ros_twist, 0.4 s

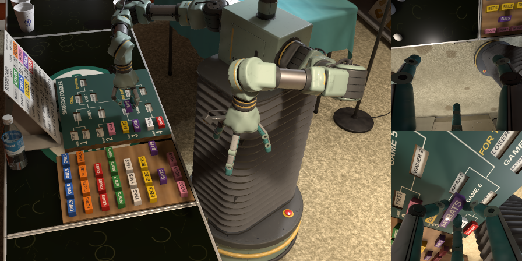R 401 -290 773, -5 9 -99, -91 41 8, 26, tips 0 -25 146, 16 11 145, -16 11 145. L 496 364 1044, 0 0 -100, 0 -100 0, 142, tips 0 82 147, 71 -41 147, -71 -41 147. Base. Camera 1267 1038 1928, -52 -57 -63, -76 65 5

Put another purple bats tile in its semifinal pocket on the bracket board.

right_twist: {linear: {x: -0.014, y: -0.057, z: -0.050}, angular: {x: 0.04, y: 0.03, z: -0.01}}
right_gripper: {position: 0.011}
right_thumb: {thumb_x: 0.000, thumb_y: 0.000, thumb_z: 0.000}
right_index: {index_x: 0.000, index_y: 0.000, index_z: 0.000}
right_middle: {middle_x: 0.000, middle_y: 0.000, middle_z: 0.000}
left_twist: {linear: {x: 0.000, y: -0.001, z: 0.000}, angular: {x: 0.00, y: 0.00, z: 0.00}}
left_gripper: {position: 0.142}
left_thumb: {thumb_x: 0.000, thumb_y: 0.000, thumb_z: 0.000}
left_index: {index_x: 0.000, index_y: 0.000, index_z: 0.000}
left_middle: {middle_x: 0.000, middle_y: 0.000, middle_z: 0.000}
cmd_vel: {linear: {x: 0.000, y: 0.000}, angular: {z: 0.000}}
